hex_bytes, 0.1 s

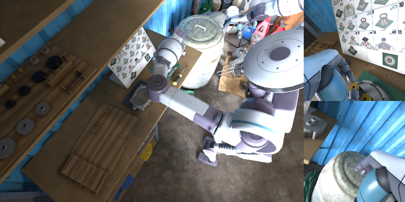R 560 1033 1072, 1 100 0, -68 0 73, 119, tips 21 -14 152, 30 130 154, 6 130 155. L 11 1089 854, 0 100 0, 90 0 44, 8, tips 25 -38 133, 26 -79 135, 9 -54 93. Base. Camera 1185, -5 90 43, 100 5 0

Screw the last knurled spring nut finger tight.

800800800800800800000800800800800800800800800800800800800800800800F0A7F97EF800800800800800800800800800800
